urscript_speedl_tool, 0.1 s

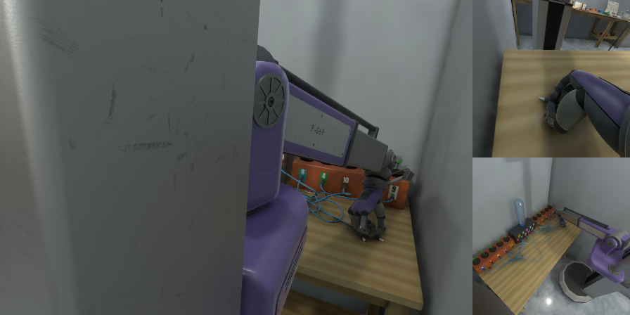R 399 443 751, 25 90 -34, -88 6 -48, 0, tips 18 37 104, 19 59 104, 6 36 86, -9 31 78, -18 32 70. Base. Camera 444, 1 30 96, 100 -5 0

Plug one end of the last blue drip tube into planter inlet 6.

speedl(in_tool([0.045, 0.021, -0.065, -0.05, -0.07, 0.18]), a=5)
rq_move(254)
set_thumb([0.000, 0.000, 0.000])
set_index([0.000, 0.000, 0.000])
set_middle([0.000, 0.000, 0.000])
set_ring([0.000, 0.000, 0.000])
set_little([0.011, -0.002, -0.005])
set_base([0.000, 0.000, 0.00])
